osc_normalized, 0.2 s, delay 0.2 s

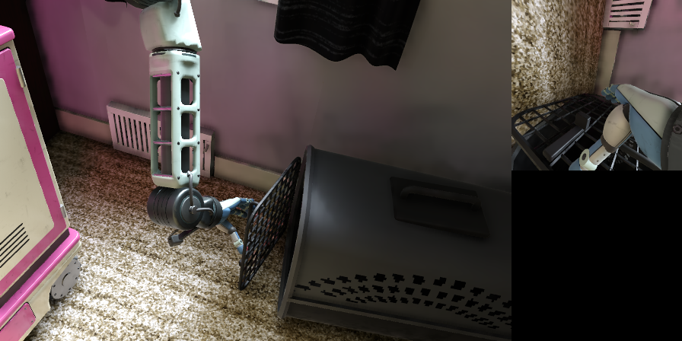R 530 -587 168, 11 -78 -62, 93 30 -21, 81, tips 13 -25 95, 18 103 95, 3 104 96, -11 105 93, -24 100 76. Camera -49 -763 920, 70 21 -68, 37 -92 10

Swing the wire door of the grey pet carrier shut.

[0.001, -0.129, 0.000, -0.076, -0.025, 0.069, -1.00, 0.000, 0.000, 0.000, 0.000, 0.000, 0.000, 0.000, 0.000, 0.000, 0.000, 0.000, 0.000, 0.000, 0.000, 0.000]
